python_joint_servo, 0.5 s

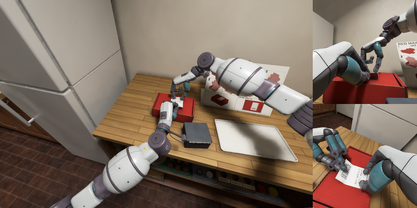R joints 90 43 -69 82 104 -70 -37, 757 -154 97, -20 6 -98, 31 95 -1, 11, tips 22 36 152, 23 80 154, 9 54 91. L joints 40 19 -53 115 -50 -47 97, 675 -125 97, 73 -50 -47, -64 -24 -73, 0, tips 25 -48 152, 29 -62 155, 9 -56 79. Torso joints 485. Base. Head -2 44. Camera 194 -2 592, 71 -2 -70, -3 -100 0
right.servo_j([1.564, 0.751, -1.198, 1.437, 1.819, -1.221, -0.650])
right.gripper.move(0.011)
right.move_thumb(0.022, 0.036, 0.152)
right.move_index(0.023, 0.080, 0.154)
right.move_middle(0.009, 0.054, 0.091)
left.servo_j([0.701, 0.330, -0.930, 2.003, -0.876, -0.825, 1.701])
left.gripper.move(0.000)
left.move_thumb(0.025, -0.048, 0.152)
left.move_index(0.029, -0.062, 0.155)
left.move_middle(0.009, -0.056, 0.079)
torso.move(0.485)
base.move(0.000, 0.000, 0.000)
head.move(-0.029, 0.776)

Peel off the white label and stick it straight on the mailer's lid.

right.servo_j([1.565, 0.731, -1.195, 1.395, 1.828, -1.239, -0.688])
right.gripper.move(0.017)
right.move_thumb(0.021, 0.032, 0.153)
right.move_index(0.023, 0.084, 0.155)
right.move_middle(0.009, 0.055, 0.093)
left.servo_j([0.702, 0.331, -0.929, 2.000, -0.874, -0.822, 1.703])
left.gripper.move(0.001)
left.move_thumb(0.030, -0.065, 0.146)
left.move_index(0.029, -0.045, 0.148)
